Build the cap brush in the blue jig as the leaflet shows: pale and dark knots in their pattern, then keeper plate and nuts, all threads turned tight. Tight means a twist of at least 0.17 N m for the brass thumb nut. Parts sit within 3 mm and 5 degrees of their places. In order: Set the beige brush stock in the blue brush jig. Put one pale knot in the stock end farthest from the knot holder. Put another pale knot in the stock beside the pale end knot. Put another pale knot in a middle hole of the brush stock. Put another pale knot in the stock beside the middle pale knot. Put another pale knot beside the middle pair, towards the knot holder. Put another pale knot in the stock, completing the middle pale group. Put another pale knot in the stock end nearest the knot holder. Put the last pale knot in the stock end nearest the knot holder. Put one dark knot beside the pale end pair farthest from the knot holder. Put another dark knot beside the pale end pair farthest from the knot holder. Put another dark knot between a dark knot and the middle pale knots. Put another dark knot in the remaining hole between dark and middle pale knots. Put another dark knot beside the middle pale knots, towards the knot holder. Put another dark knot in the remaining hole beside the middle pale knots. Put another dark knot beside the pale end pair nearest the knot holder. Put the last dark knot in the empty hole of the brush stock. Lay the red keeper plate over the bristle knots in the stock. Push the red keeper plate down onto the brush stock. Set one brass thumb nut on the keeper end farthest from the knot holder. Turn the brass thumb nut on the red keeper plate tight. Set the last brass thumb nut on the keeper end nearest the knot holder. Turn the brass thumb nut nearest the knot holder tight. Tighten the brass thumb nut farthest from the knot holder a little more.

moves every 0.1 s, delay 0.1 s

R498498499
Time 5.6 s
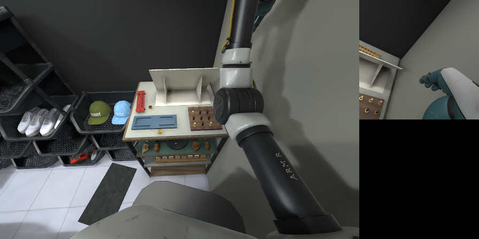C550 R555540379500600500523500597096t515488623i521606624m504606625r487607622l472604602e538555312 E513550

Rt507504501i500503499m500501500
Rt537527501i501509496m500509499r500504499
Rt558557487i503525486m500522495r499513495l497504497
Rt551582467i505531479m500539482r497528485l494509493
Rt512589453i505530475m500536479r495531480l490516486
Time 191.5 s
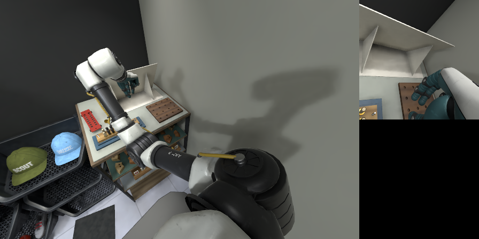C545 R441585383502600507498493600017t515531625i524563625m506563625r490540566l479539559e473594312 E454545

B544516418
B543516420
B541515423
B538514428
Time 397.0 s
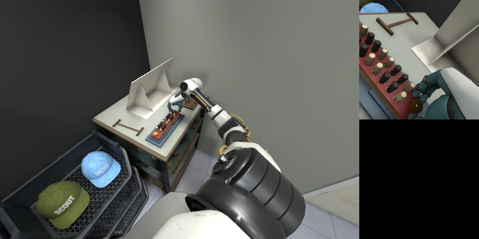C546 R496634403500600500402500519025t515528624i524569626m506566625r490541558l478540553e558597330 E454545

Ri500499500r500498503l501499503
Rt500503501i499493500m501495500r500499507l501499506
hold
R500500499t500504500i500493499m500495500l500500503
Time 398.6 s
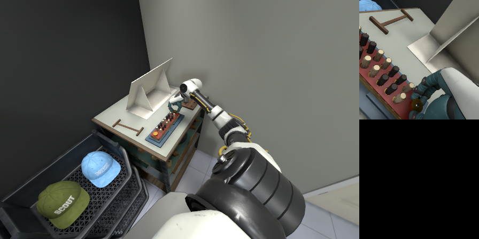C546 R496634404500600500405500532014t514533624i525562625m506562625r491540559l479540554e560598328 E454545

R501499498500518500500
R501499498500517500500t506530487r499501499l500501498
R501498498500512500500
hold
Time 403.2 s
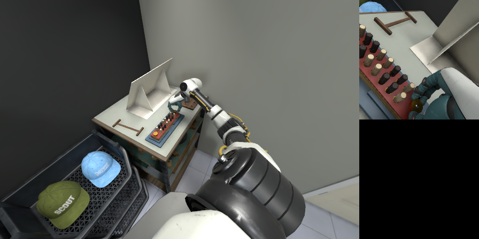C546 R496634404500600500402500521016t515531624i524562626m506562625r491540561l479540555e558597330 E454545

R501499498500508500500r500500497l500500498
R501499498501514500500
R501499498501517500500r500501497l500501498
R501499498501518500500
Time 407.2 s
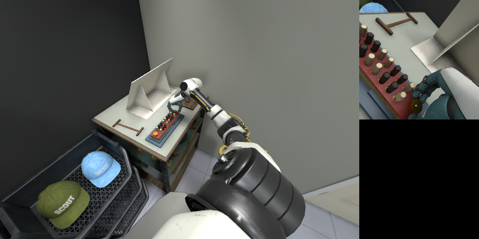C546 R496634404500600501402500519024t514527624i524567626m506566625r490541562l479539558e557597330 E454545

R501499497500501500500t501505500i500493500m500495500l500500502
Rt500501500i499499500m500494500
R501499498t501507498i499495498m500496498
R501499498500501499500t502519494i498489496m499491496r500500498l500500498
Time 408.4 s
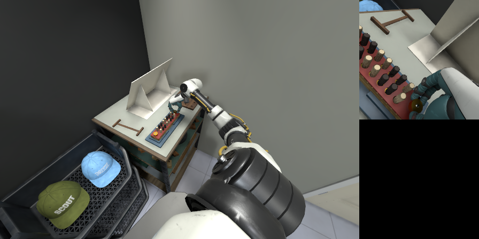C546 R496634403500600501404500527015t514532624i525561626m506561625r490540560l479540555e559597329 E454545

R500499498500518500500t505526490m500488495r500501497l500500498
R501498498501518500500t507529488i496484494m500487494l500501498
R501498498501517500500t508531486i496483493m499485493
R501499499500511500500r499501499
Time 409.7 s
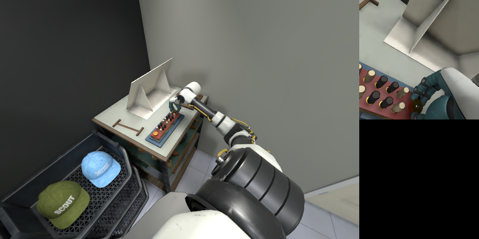C546 R496634403500600500425500566014t511532624i525561626m505561625r490543556l478542551e563601324 E454545

R501498498500508500500
R501499498500503500500
hold
hold
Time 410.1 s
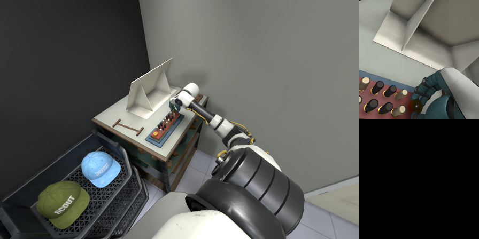C546 R496634403500600500432500573014t511532624i524561626m505561625r490543556l478542551e563602323 E454545

hold
hold
Rt514531486i496481492m500486493
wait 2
R501498497500509500500
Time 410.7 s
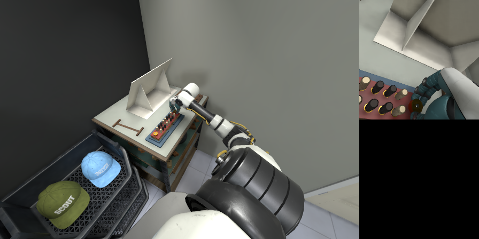C546 R496634403500600501431500573014t512532624i523562626m505560625r490543556l478542551e563602323 E454545

R500498497500517500500
R500499497500522500500
R500498497500521500500
R500498497500514500500
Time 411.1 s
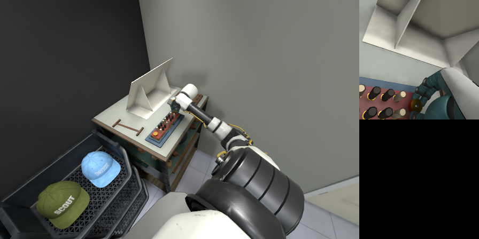C546 R496634403500600500448500586014t513532624i523563626m505560625r490543556l478542551e559607321 E454545

hold
R500499497500502499500
hold
hold
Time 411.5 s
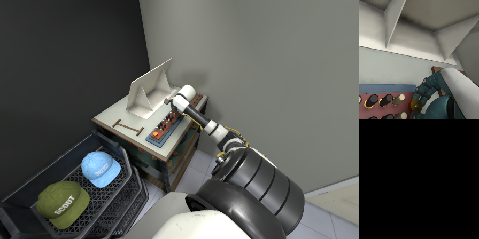C546 R496634403500600500456500590014t513532624i523563626m505560625r490543556l478542551e557608320 E454545

hold
R500499498500496500500t507516495i499489497m500493497
R500499498500491500500t500499500i500499500m500499500
R500498498500488500500t500498500i500502500m500502500
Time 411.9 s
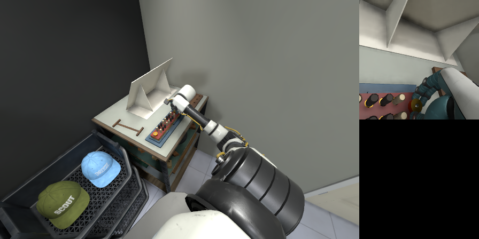C546 R496634403500600500451500587016t513531624i523563626m506561625r490543556l478542551e559607321 E454545

R500499498500489500500t500496500i499504500m500504500
R500499498500492500500t501495500i499505500m500506500r500499502l500499501
Rt502496500i500504499m500506500r500496503l501497503
Rt502498500i501501499m501503500r500499505l500499504
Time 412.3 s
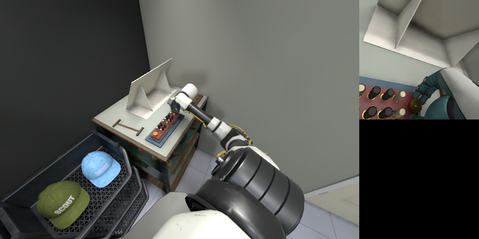C546 R496634403500600500441500581025t513527624i522568626m506566625r490542557l478541551e561605322 E454545

Rt501500500r500499504l500499503
Ri501499500r500501505l500501504
Rr500499505l501499504
R500497498t500499500i500501500m500501500l501499504
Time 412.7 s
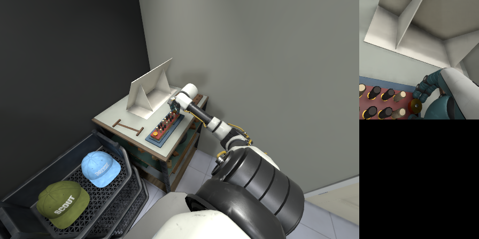C546 R496634403500600500441500581027t515526624i524568625m506568625r490541563l478540557e561605322 E454545

R500487497i500501500r500500502
R499475495500499500500r500500501
R495472488500493500500r500500501
R489477478500487500500
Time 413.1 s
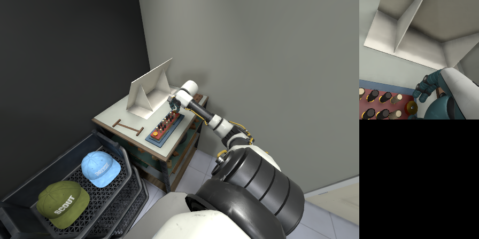C546 R495626402500600500439500579029t514525624i524568625m506568625r490540566l479539559e563601324 E454545

R485487472500482500500
R484494469500481500500
R484498469500481500500
R484498469500480500500
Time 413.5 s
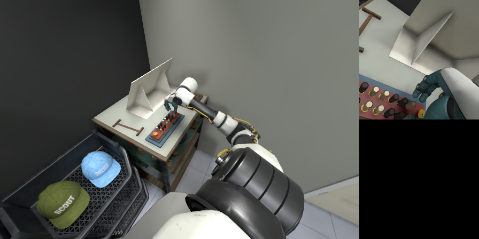C546 R489623391500600501421500561029t514525624i524568625m506569625r490540566l479539559e567598325 E454545

R483498469500480500500
R483498469499480500500
R483498469499480500500
R483497469500480500500
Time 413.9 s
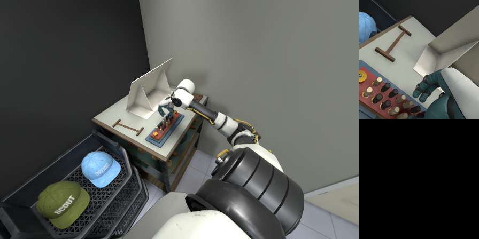C546 R483622379501600500407500537029t514525624i524568625m506569625r490540566l479539559e566599324 E454545

R483498469500481500500
R483498469500481500500
R483498469499480500500
R482499469499480500500
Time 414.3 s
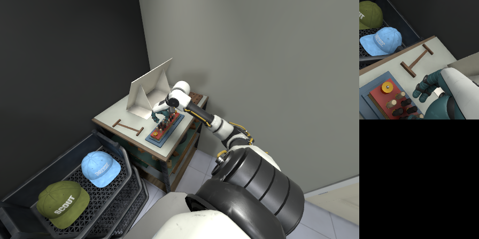C546 R476622368500600501401500511029t514525624i524568625m506569625r490540566l479539559e560605323 E454545

R483503470500481500500
R484510472500483500500
R489517480500488500500
R494521489499494500500
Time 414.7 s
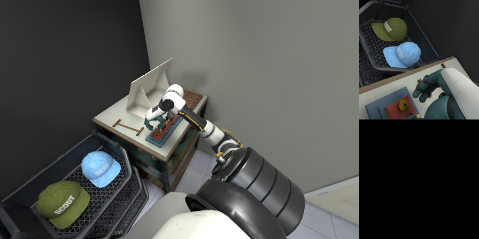C546 R471625358500600501401500488029t514525624i524568625m506569625r490540566l479539559e550613319 E454545

R499516496500498500500
hold
hold
hold
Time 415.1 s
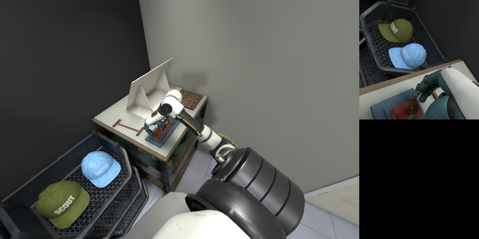C546 R470629357500600500401500487029t514525624i524568625m506569625r490540566l479539559e550615317 E454545

hold
hold
R499500498
R498500499
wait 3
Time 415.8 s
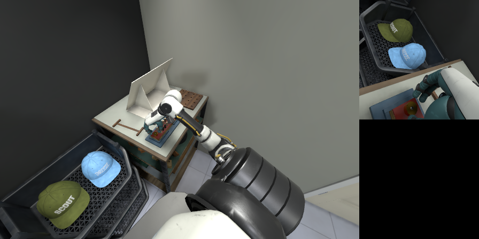C546 R470629357500600500401500487029t514525624i524568625m506569625r490540566l479539559e549615317 E454545

R500504498
R500509498
R500512498
R500510498
R500506498
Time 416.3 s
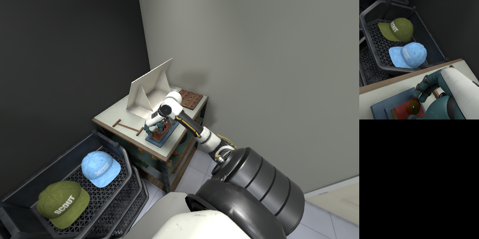C546 R470633357500600500401500487029t514525624i524568625m506569625r490540566l479539559e549616315 E454545

hold
hold
hold
Rt501504500i500495500m500495500
hold
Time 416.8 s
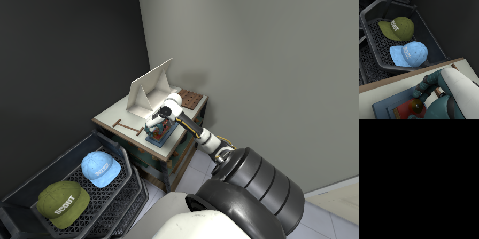C546 R470634357500600500401500487027t515526624i524568625m506568625r490540566l479539559e549617315 E454545

R499500498500501500500t500504500i500495500m500495500
Rt500504500i500495500m500495500
R500500498i500500499m499500500
Rt501505499i500497499m500497499
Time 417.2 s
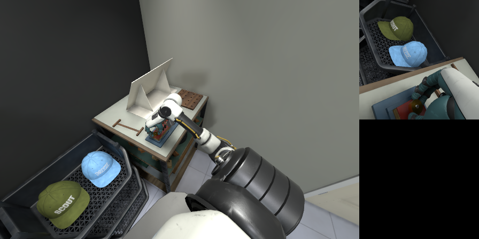C546 R470634357500600500401500488019t515529624i524563626m506563626r490540566l479539559e549617315 E454545

R500500498500501500500t502517494i499492497m500492496r500500497l500500498
Rt503527489i498485495m500486493
R499499498500501500500t503529488i497484495m499485493r500500497l501500497
R499499498500502500500i497484494m499485493r500500497l501501497
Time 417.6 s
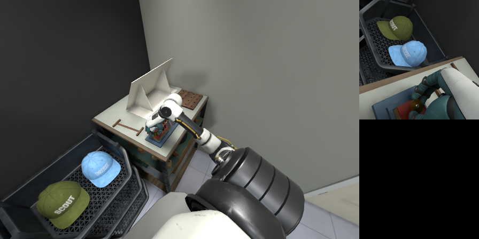C546 R470634357500600500401500489015t515532624i524562625m507562625r490540563l479539557e550617314 E454545

R499499498500507500500r500500497
R500499498500513500500t504529488r500500497l500500498
R500499498500517500500i497485495r500500497l500500498
R500499498501518500500
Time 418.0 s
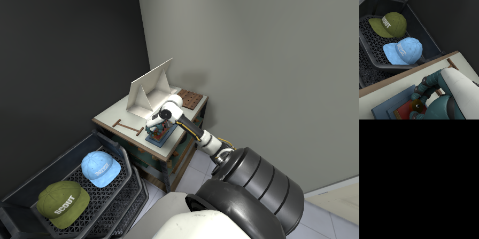C546 R470634357500600500400500500015t513532624i524561625m506562625r490540560l479540555e550618313 E454545

R499499499501518500500t506529488r500501497l500501498
R499499499500517500500
R500499498500511500500
Rt508529487r499501499l500501499
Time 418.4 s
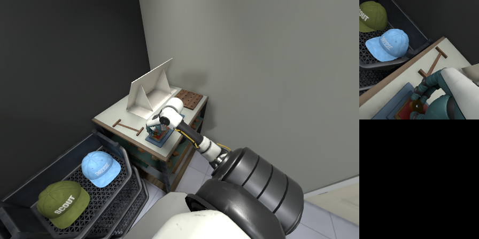C546 R470634357500600500403500525015t512532624i524561625m507562625r490541557l479541552e549622308 E454545

hold
hold
R499500498500507500500m499485493r500501499l500501499
R499499498500513500500
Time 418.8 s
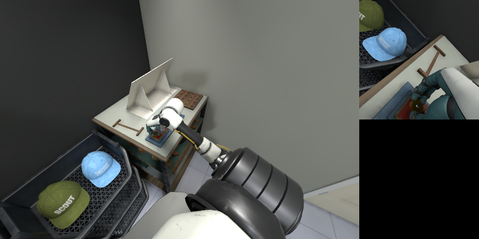C546 R470634357500600500404500528015t514532623i524561625m507562625r490542557l478542551e549622307 E454545

R499499498500517499500
R499499498500516499500
R499499498501511500500
hold
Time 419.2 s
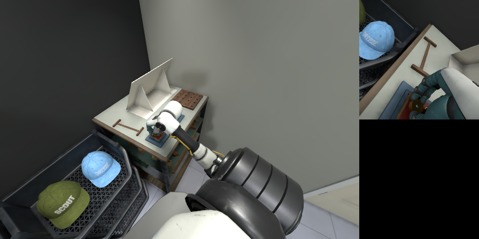C546 R471634357500600500411500546015t514532623i524561625m506562625r490542556l478542551e543627301 E454545

hold
hold
R499499498500506499500
R499499498500513499500
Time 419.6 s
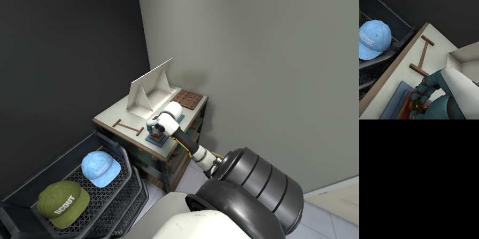C546 R471634357500600500413500549015t514532623i524561625m506562625r490542556l478542551e542627300 E454545

R498499498500517500500t508529487i496484493r500501500
R499499498500517500500
R499499498500516500500
R499500498500515500500
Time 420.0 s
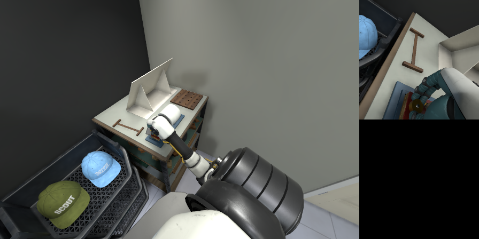C546 R470634357500600500426500567015t514532623i523562625m506562625r490543556l478542551e533631293 E454545

R499500498500511499500
hold
R500499498
R500499498501500500500
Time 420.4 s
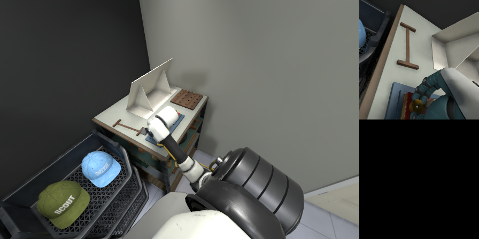C546 R470634357500600500432500574016t512532623i523562625m507562625r490543556l478542551e529632290 E454545

hold
Rt511529487i498484494
R499499498500498500500t506516495i499492497m499492497
R499499498500495500500t499500500i499500500m500499500
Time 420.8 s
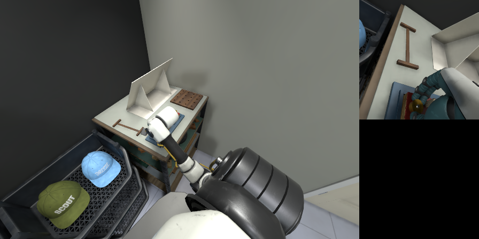C546 R470634357500600500432500573016t513532623i523562625m507562625r490543556l478542551e529632290 E454545

R499499498500485500500t500498500i499502500m500502500
R499499499500471500500t500496500i499504500m500504500
R500500499500461500500t500497500i500504500m500504500
R500500498500457500500m500503500
